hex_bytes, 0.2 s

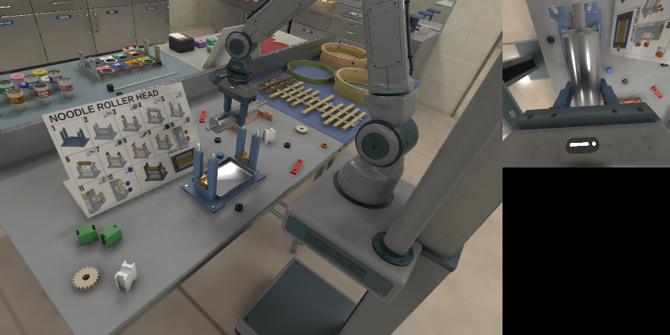R 7 478 820, 0 100 0, -76 0 65, 50. Base. Camera 717, 8 63 77, 99 -12 0

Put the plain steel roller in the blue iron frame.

91377A92B800800800A42800800800
